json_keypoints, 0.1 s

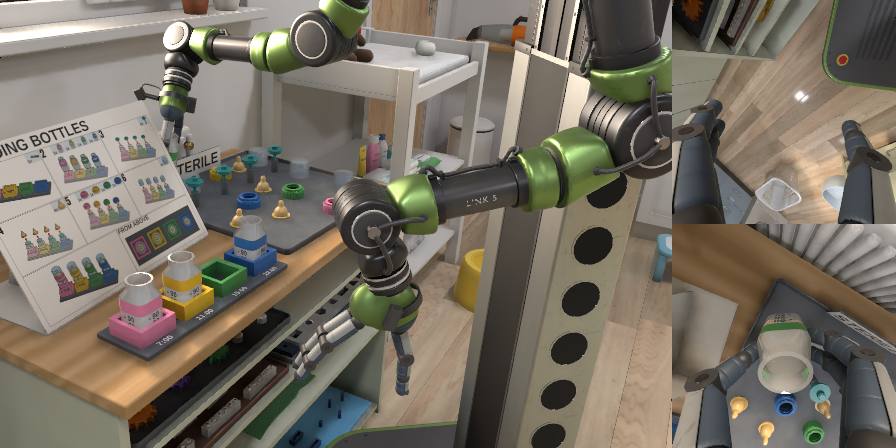R 542 -510 130, 19 -12 -97, -13 -99 10, 44, tips 0 -30 145, 12 31 146, -12 31 146. L 258 219 48, 30 0 -95, -95 0 -30, 126, tips 0 75 145, 12 -74 147, -12 -74 147. Base. Camera 429 911 592, -18 -89 -41, -98 17 5
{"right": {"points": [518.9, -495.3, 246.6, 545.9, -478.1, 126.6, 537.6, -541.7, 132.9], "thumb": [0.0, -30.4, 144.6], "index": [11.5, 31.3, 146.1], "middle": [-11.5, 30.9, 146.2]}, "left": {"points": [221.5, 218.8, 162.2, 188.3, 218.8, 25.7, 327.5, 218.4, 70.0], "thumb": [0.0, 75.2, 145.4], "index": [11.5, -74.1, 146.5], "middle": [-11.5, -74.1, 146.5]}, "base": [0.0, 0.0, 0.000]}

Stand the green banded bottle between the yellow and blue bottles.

{"right": {"points": [508.4, -483.2, 257.9, 536.1, -477.0, 138.7, 538.6, -525.8, 147.1], "thumb": [0.0, -15.1, 140.7], "index": [11.5, 18.1, 143.2], "middle": [-11.5, 18.0, 143.3]}, "left": {"points": [221.6, 219.0, 162.2, 188.3, 218.9, 25.7, 327.6, 218.5, 70.0]}, "base": [-0.1, 0.0, 0.000]}
